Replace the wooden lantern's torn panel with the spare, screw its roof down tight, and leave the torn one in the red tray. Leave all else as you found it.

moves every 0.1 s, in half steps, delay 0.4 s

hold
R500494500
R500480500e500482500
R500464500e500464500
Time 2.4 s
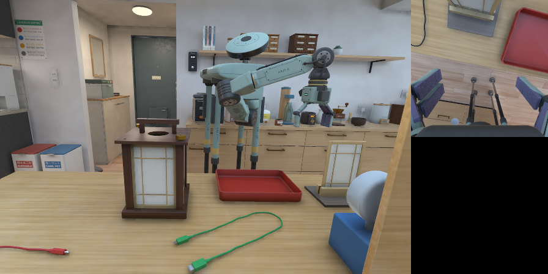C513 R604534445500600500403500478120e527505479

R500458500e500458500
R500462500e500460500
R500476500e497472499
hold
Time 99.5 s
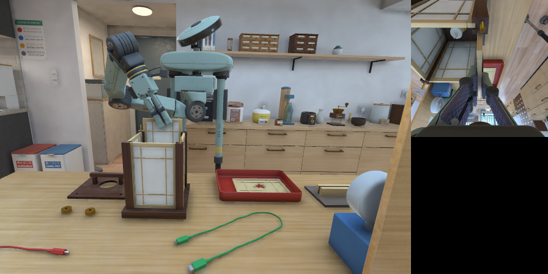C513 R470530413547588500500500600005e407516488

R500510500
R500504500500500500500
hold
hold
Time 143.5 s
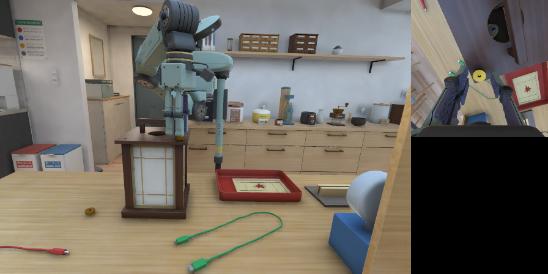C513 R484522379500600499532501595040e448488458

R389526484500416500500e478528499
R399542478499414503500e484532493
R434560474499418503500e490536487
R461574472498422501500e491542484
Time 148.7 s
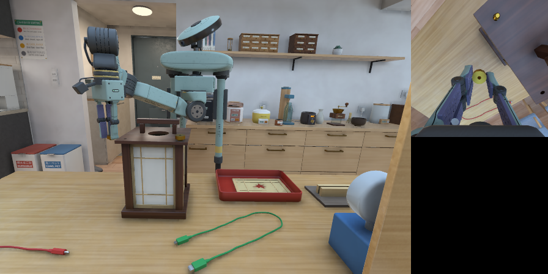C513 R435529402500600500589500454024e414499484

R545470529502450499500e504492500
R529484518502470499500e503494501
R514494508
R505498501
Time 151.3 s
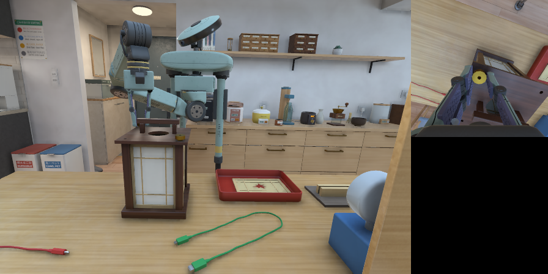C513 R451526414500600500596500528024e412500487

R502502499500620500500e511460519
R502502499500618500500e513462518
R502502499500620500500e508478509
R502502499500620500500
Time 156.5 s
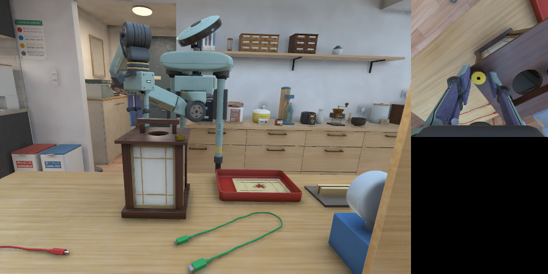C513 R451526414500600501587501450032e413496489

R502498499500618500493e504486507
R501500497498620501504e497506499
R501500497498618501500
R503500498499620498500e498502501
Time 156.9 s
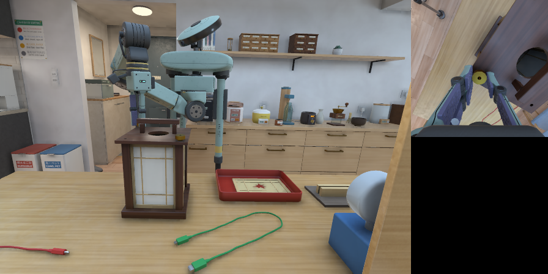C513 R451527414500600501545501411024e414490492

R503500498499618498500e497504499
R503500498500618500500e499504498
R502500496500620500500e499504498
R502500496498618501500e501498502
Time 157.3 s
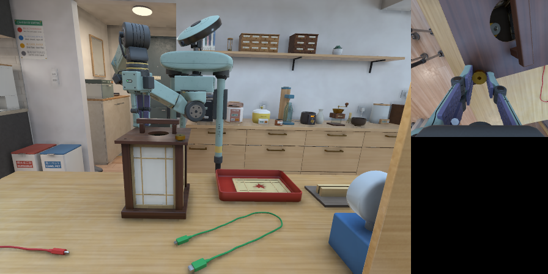C513 R450527414500600500448500414024e415488493

R501500497498620501500e498502501
R502500499497618499500e499500503
R502500499499620498500e498502501
R502498499500618500500e501502497
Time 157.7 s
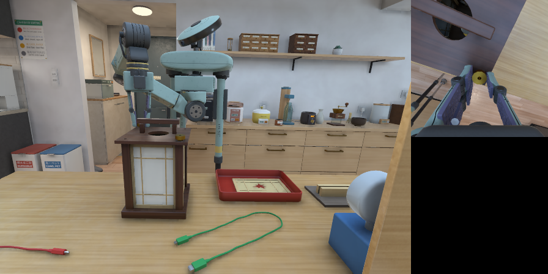C513 R451527414500600500401500486024e415488493

R502498499500620500500e500500500
R502498499500620500500e499502498
R502498499500620500500e502496499
R503498501500618500500e499502498
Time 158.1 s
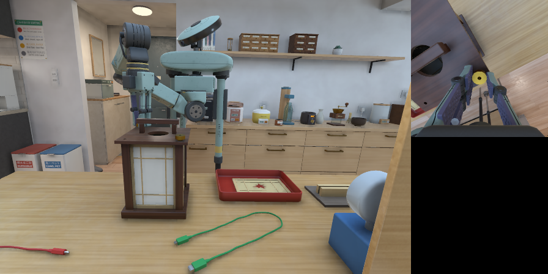C513 R451527414500600500427500568024e415489493

R503498501500616500500
R500498500500600500500
R500498500500580500500
R500498500500548500500
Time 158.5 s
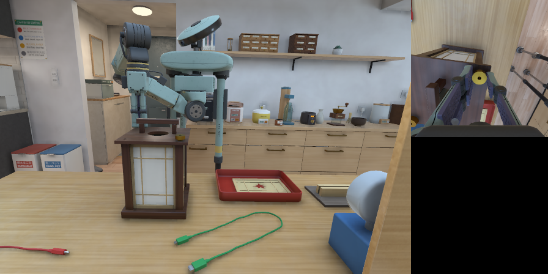C513 R451527414500600500508500600024e415489493

R500498500500518500500
hold
hold
hold
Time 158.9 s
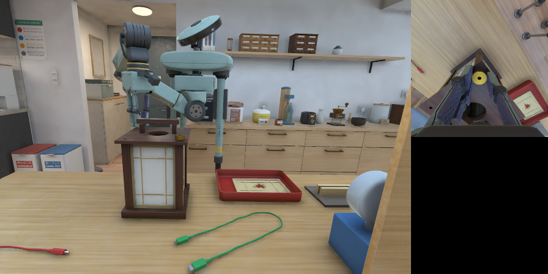C513 R451527414500600500566500575024e416486494

hold
hold
R501496502
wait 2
R500496500500472500510
R500496500500440500508e493518492
R500498500500412500500
R500500500500394500500e486536485
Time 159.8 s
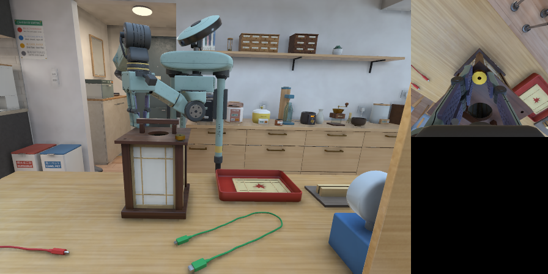C513 R451527414500600500571500570024e416485495

R500502500500384500500
R500502500500382500500e490538483
R500502500500380500500
R500500500500380500500e497512495
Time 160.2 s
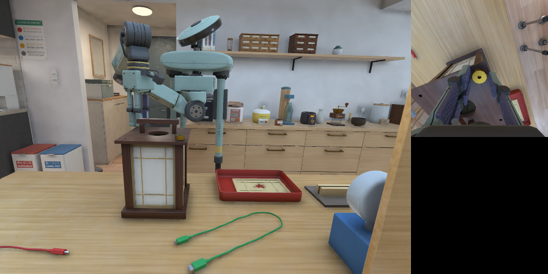C513 R451526414500600500518500598032e414491492

R500500500499384503500e500500500
R498498501499382503500e502492503
R499502498500382500500e499504498
R499500498500380500500e500498500
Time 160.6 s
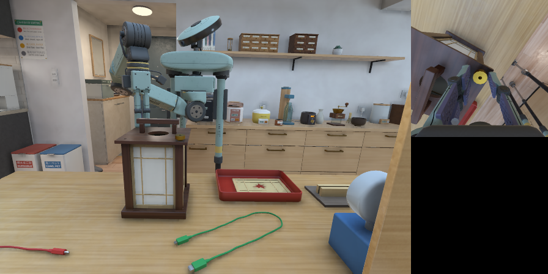C513 R451527414501600500435501576032e412497489

R500500500500380500500e499504498
R500500500500382500500e501496502
R500500500500380500500e501502497
R500500500500382500500e501496502
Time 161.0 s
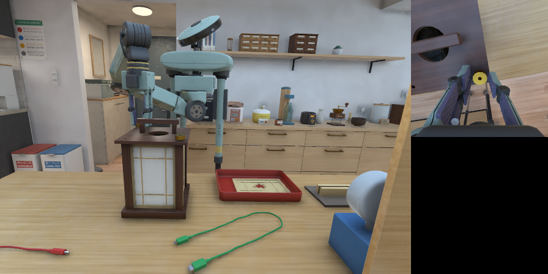C513 R451526414500600499400500508032e412497489

R502500499500382500500e501502497
R500500500500380500500e502496499
R500500500500382500500e501502497
R500500500500380500500e501496502
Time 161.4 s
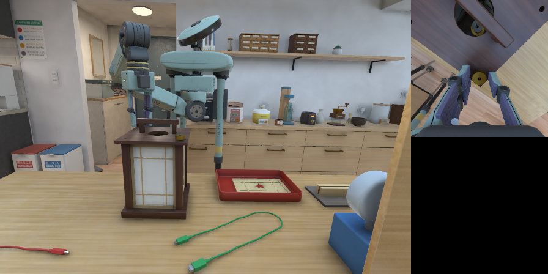C513 R451526414501600500440501420032e412497489

R500500500500380500500e501502497
R500500500498382501500e501496502
R500500500500378500500e499504498
R501500502500382500500e501494502
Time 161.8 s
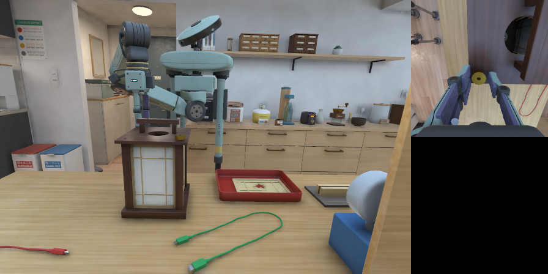C513 R451526414501600501525501403032e413497489

R500500500500402500500e501496502
R500500500500432500486
R500500500500486500500e500500500
R500500500500544500500
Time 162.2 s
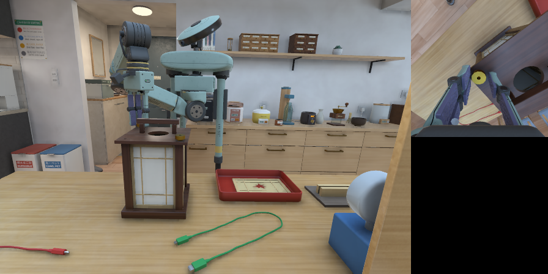C513 R451526414500600501591500458032e413497489

R501498502500584500500e506472515
R503500501500608500500
R503500501500620500500e511460519
R502500499500620500493
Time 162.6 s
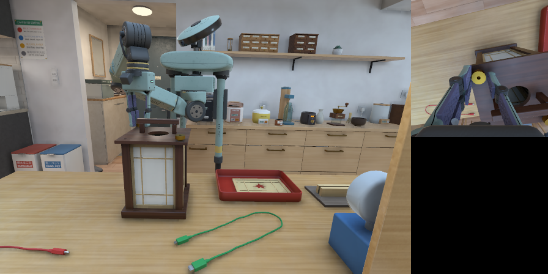C513 R451526414500600501595501470025e413496489

R503500498500622500504e507484508
R503500498500620500500e500502500
R503500498500618500500
R503500498499620498500e498502501
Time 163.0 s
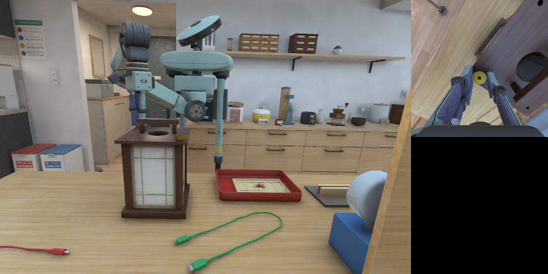C513 R451526414500600501541501409024e415489493

R503500498499618498500e498504501
R502500496500618500500e497506499
R502500496500622500500e499502498
R502500496498622501500e499500503
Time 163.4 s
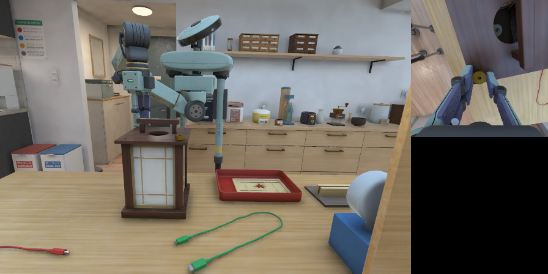C513 R451526414500600501454501411024e415488493

R501500497497622499500e498504501
R502500499497620499500
R503500498500618500500e499500498
R503500498500620500500e498504497
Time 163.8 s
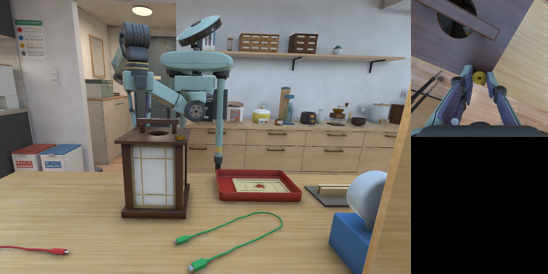C513 R451526414500600500402500479024e415488493

R502500499500622500500e499504498
R502500499500620500500e499504498
R502500499500616500500e500500500
R502500499500618500500e499502498
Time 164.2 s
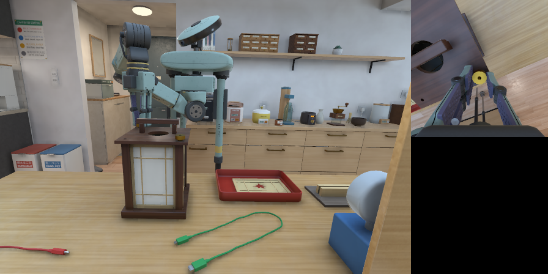C513 R451527414500600500416500554024e415488494

R502500499500618500500
R502500499500618500500
R502500499500596500500e502496503
R503500501500568500510
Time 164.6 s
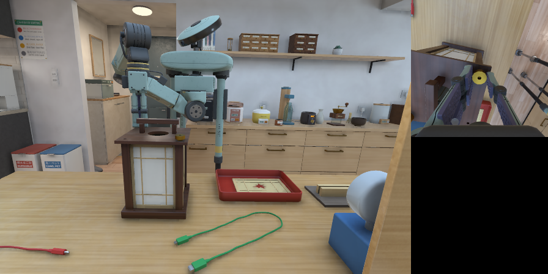C513 R451527414500600500500500600024e415489493

R501500502500512500508
R501500502500456500500
R500500500500416500500
R499500498500392500500
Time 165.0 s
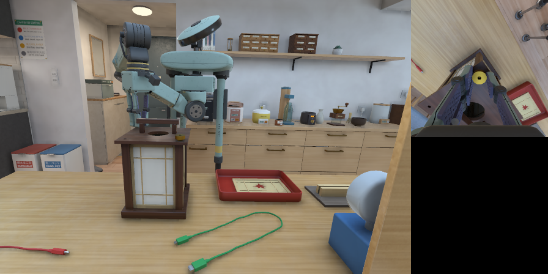C513 R451527414500600500563500578024e416487494

R500500500500384500500e488538484
R500500500500380500500
R500500500500380500500e496516493
R499500498500380500500e499504498
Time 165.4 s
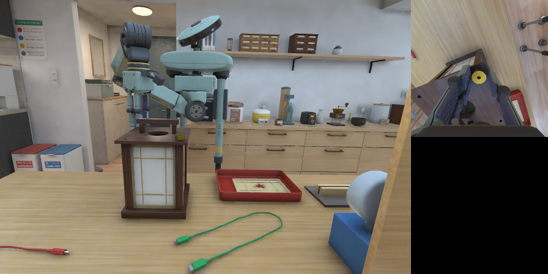C513 R451527414500600500519500598032e413493491

R500500500500382500500e502494503
R500500500500382500500e500502500
R500500500500380500500e501498502
R500500500500382500500e499502498
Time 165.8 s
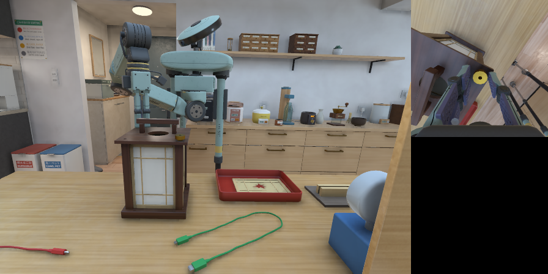C513 R451526414500600499434500575032e412498489

R500500500500380500500e501496502
R500500500500378500500e499502498
R499500498498382501500e500498500
R499500498500382500500e501502497
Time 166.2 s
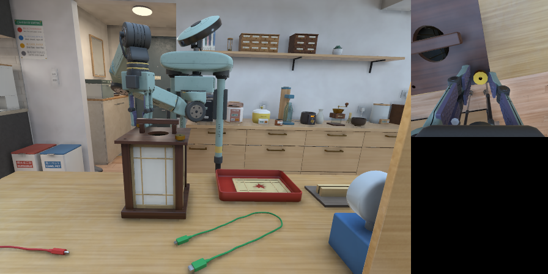C513 R451526414501600500400501498032e412497489

R500500500500382500500e503496501
R502500499500380500500e500502500
R501500502500382500500e500498500
R500500500500380500500e499502498
